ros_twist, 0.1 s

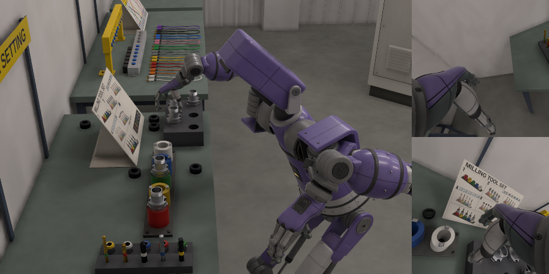R 278 -575 212, 0 1 -100, 73 -69 -1, 78, tips 15 0 124, 24 94 126, 6 93 126, -10 40 66. L 335 429 322, 0 0 -100, -99 -17 0, 96, tips 15 12 123, 21 -106 124, 4 -106 125, -13 -107 122. Base. Camera 923 1281 1217, -34 -79 -50, -91 40 -1

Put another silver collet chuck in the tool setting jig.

right_twist: {linear: {x: -0.093, y: -0.195, z: -0.026}, angular: {x: 0.01, y: 0.02, z: -1.10}}
right_gripper: {position: 0.078}
right_thumb: {thumb_x: 0.000, thumb_y: 0.000, thumb_z: 0.000}
right_index: {index_x: 0.000, index_y: 0.000, index_z: 0.000}
right_middle: {middle_x: 0.000, middle_y: 0.000, middle_z: 0.000}
right_ring: {ring_x: 0.000, ring_y: 0.000, ring_z: 0.000}
left_twist: {linear: {x: 0.000, y: 0.000, z: 0.000}, angular: {x: 0.00, y: 0.00, z: 0.00}}
left_gripper: {position: 0.096}
left_thumb: {thumb_x: 0.000, thumb_y: 0.000, thumb_z: 0.000}
left_index: {index_x: 0.000, index_y: 0.000, index_z: 0.000}
left_middle: {middle_x: 0.000, middle_y: 0.000, middle_z: 0.000}
left_ring: {ring_x: 0.000, ring_y: 0.000, ring_z: 0.000}
cmd_vel: {linear: {x: 0.000, y: 0.000}, angular: {z: 0.00}}
